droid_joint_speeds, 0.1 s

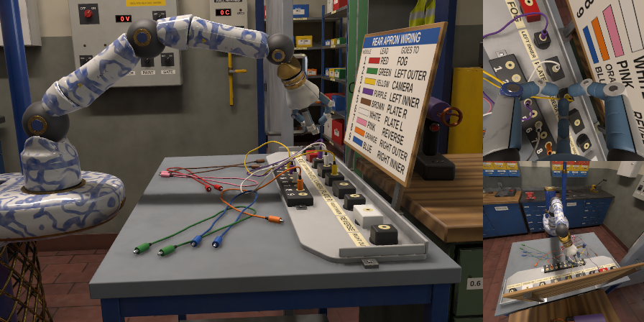R joints 3 48 -1 55 28 53 32, 770 41 1010, 46 33 -83, 65 -76 6, 18, tips 0 -17 132, 14 8 132, -15 9 132. Torso joints 493. Base. Camera 512 -1178 1203, 4 97 -22, 100 -4 -3

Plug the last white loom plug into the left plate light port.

[-0.12, 0.23, 0.00, -0.15, -0.02, -0.12, 0.09, 0.87, 0.000, 0.000, 0.000, 0.012, 0.003, 0.005, 0.000, 0.000, 0.000, 0.001, 0.000, 0.000, 0.00]
